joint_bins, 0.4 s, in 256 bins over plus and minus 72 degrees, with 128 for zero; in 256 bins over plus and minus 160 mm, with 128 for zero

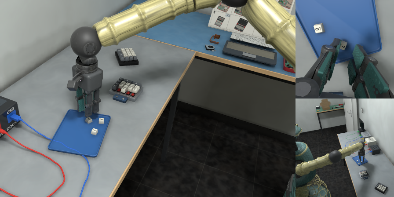R joints 119 17 55 84 -58 -70 -23, 821 9 59, 0 0 -100, 97 -23 0, 25. Torso joints 485. Camera 339 601 670, 34 -73 -60, -87 -48 10

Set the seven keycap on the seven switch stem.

127 125 127 127 129 129 133 58 128
